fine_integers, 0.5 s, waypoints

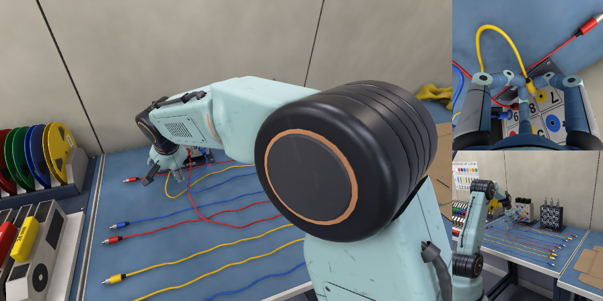R 592 185 37, 44 -1 -90, 86 30 42, 10, tips 0 -12 130, 9 12 133, -11 -2 130. Base. Head -18 38. Camera 76 183 488, 75 -24 -62, -31 -95 0
59196,18462,3705,16250,22097,3733,962,0,-1232,12996,899,1237,13291,-1052,-247,12968,0,0,0,-3135,6638

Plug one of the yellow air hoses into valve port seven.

60034,18842,3673,16385,21398,4260,0,0,-1114,12904,48,575,12610,-552,-47,12868,-14,-10,-1,-3131,6642
